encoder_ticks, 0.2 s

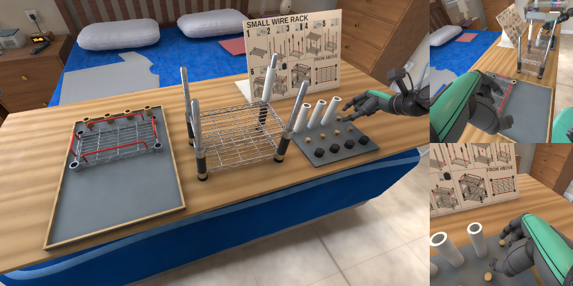R joints 56 35 -20 50 65 -53 11, 708 -367 257, 17 53 -83, 96 -29 1, 26, tips 15 18 124, 15 76 125, 6 44 74, -10 40 66, -21 39 60. L joints 14 69 35 94 108 -104 -5, 383 434 500, -20 -43 -88, -91 42 0, 27, tips 15 -17 124, 15 -76 125, 7 -44 74, -10 -40 66, -21 -40 59. Torso joints 231. Base. Head 6 39. Camera 145 9 681, 68 8 -73, 10 -100 -1
2681,2450,1825,2621,2789,1449,2173,26,15,18,124,15,76,125,6,44,74,-10,40,66,-21,39,60,2209,2830,2450,3121,3280,861,1992,27,15,-17,124,15,-76,125,7,-44,74,-10,-40,66,-21,-40,59,231,0,0,2048,2113,2494

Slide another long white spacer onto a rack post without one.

2680,2441,1818,2626,2777,1455,2188,22,15,23,124,15,73,125,6,44,74,-10,40,65,-21,39,60,2209,2830,2449,3120,3280,861,1992,28,15,-17,124,15,-76,125,7,-44,74,-10,-40,66,-21,-40,59,231,0,0,2048,2112,2494
